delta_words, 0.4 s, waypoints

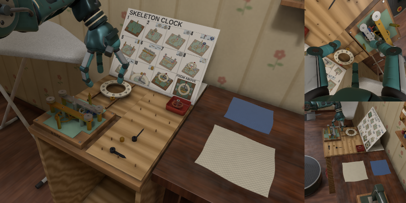R -116 353 605, 0 100 0, -99 0 16, 83, tips 0 -50 153, 43 25 153, -42 25 153. Base. Camera 1263, 5 58 81, 100 -9 0

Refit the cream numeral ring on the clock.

R right 10 up 23 away 80 ccw 39 open 48t500477499i521512499m478513499 B500500500
